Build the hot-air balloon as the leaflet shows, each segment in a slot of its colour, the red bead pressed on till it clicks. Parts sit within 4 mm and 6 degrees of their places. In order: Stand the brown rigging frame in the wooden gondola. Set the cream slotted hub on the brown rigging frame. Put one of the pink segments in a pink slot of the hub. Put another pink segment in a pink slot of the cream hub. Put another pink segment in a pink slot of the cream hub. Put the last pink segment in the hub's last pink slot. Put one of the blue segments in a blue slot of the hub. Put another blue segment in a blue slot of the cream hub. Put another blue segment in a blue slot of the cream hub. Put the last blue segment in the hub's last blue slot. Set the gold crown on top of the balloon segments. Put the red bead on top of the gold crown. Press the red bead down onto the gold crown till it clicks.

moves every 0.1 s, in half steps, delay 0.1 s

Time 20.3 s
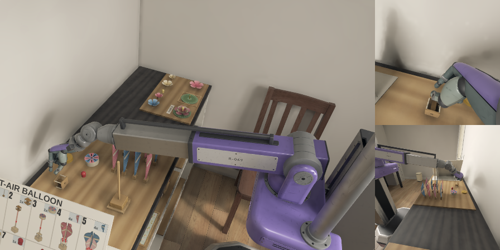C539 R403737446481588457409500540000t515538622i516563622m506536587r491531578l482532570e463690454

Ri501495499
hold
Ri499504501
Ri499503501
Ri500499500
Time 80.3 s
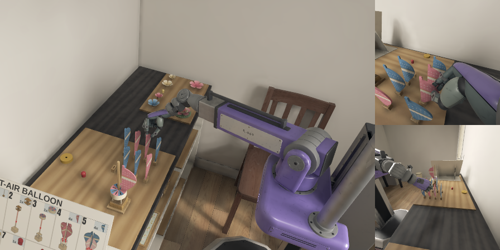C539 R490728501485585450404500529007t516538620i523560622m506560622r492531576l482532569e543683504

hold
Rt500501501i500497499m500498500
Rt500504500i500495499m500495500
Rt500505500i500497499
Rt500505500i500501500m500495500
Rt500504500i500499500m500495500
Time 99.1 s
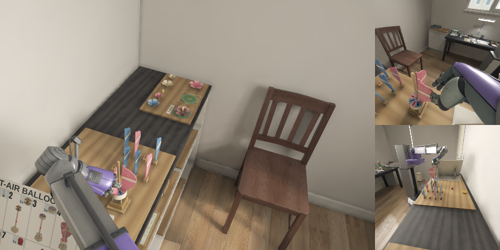C539 R464704411508587549598502481013t515533622i523562623m507562623r492531578l482532570e448662369

R493480487500450494500
R493480487500450494500
R491480486499450493500
R493480487499448493500
R491482489500448494500
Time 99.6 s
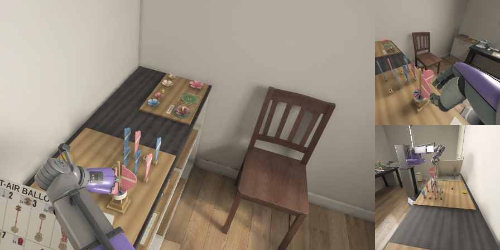C539 R461698408491588548597496525018t515531622i523564623m507564623r492531578l482532570e456658355

R491482489500448494500
R490480487500448494500
R490478487500448494500
R490476487500450494500
R491478489500452494500
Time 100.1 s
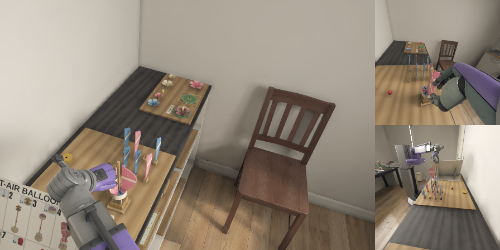C539 R457694405476589539574491566018t515531622i523564623m507564623r492531578l482532570e467655345

R493482490499460496500
R496488493500470497500
R497494497500484500500
hold
R500498500500500500500
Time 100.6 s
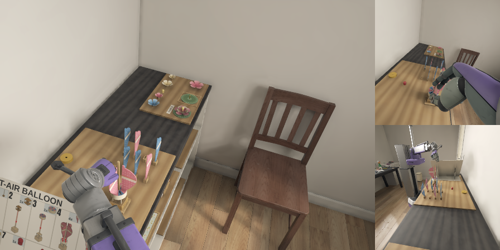C539 R455690402468590530550489586018t515531622i523564623m507564623r492531578l482532570e475652342

hold
R501500499
B498496500
B495488500
B491480500
B487472500
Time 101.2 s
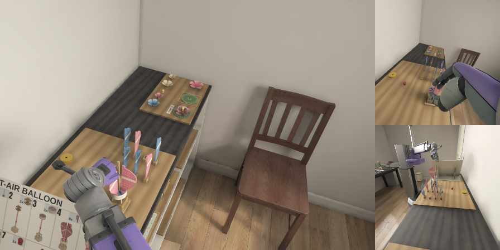C539 R456690403468590530550489586018t515531622i523564623m507564623r492531578l482532570e477652344

B484464500
B481457500
B479452500
B476447499
B474443499
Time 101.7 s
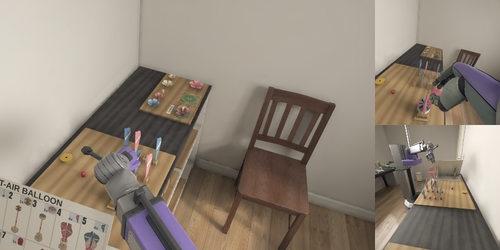C539 R471690420468590530550489586018t515531622i523564623m507564623r492531578l482532570e491652360

B473441500
B473440500
B473439500
B474442500
B475444500
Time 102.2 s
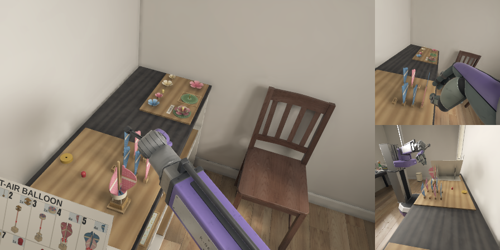C539 R495690445468590530550489586018t515531622i523564623m507564623r492531578l482532570e515652385

B476447499
B478451499
B481458500
B484465500
B488472500
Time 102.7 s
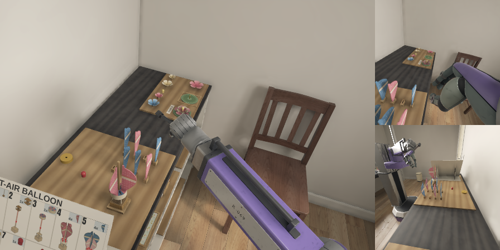C539 R515690467468590530550490586018t515531622i523564623m507564623r492531578l482532570e535652407

B491480500
B495488500
hold
hold
hold
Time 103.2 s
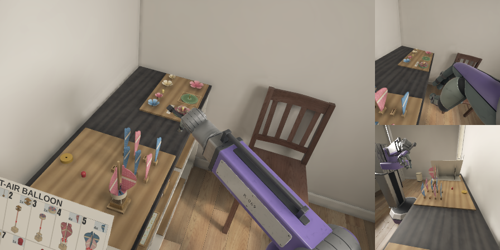C539 R522690475468590530550490586018t515531622i523564623m507564623r492531578l482532570e542652414

hold
hold
R497500503501490496500
R493502504503478491500
R485506510503464486500
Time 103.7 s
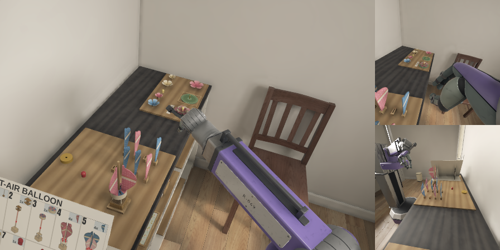C539 R522690475469590529548489587018t515531622i523564623m507564623r492531578l482532570e542652414

R473510516503456483500
R463512523503454483500
R456514527504454484500
R448516530506452483500
R441520532506452483500
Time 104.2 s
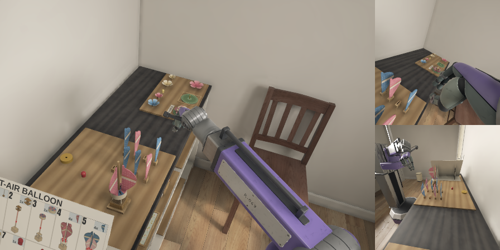C539 R514693479473594521512482598018t515531622i523564623m507564623r492531578l482532570e542654421

R438522534504452484500
R434524536504450484500
R434524536504450484500
R435528534504452484500
R439530533503452483500
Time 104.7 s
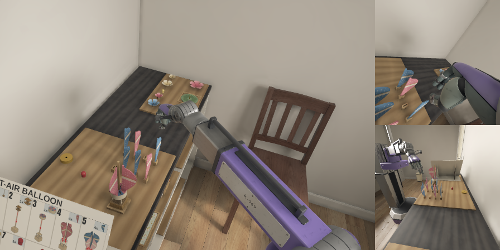C539 R498699488480597514466480592018t515531622i523564623m507564623r492531578l482532570e535658436

R445532530503452483500
R451532527503452483500
R454534524503452483500
R456534522504452482500
R461532520504454482500
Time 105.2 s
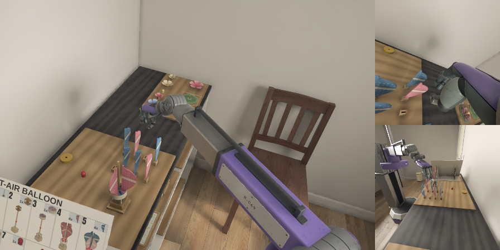C539 R484708496491599511428486568018t515531622i523564623m507564623r492531578l482532570e525662453

R469528517504454482500
R476522513503456483500
R484514507503464486500
R492506503501474490500
R497502500501486496500
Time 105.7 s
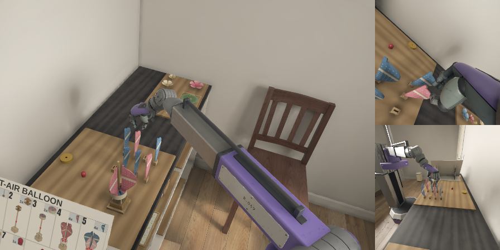C539 R477715500503599513406498535018t515531622i523564623m507564623r492531578l482532570e516665466

hold
hold
hold
hold
R504512501t500502500m500499500
R504530504t500503500i500497500m500497500
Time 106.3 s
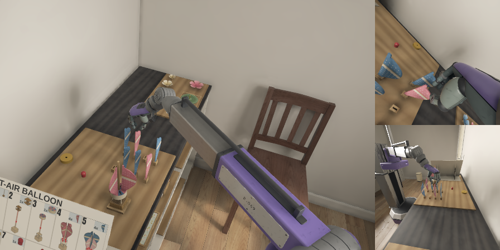C539 R476716500504599514404500529018t515531622i523564623m507564623r492531578l482532570e516665468

R504542504t500504499i500499500m500498500r500500499l501500500
R504542504t500501500i500501500r499500500
R504536504i500499499m500499500
R503528503t500502499m500498499r500500499
R501516501t500500501i500498500m500499501r500500499
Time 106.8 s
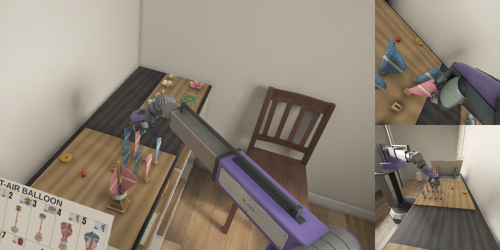C539 R477726502504599514404500529013t515534621i523563623m507562623r491531578l482532570e516674469

Rt500501500i500501501m500499500
R501498499t501505498i500499500m499498499r500499497l501500499
Rt500501500i500501500m500498500r501500500l500500501
Rt500503501i500497500m500496501r500500501
Rm500497501r500500501
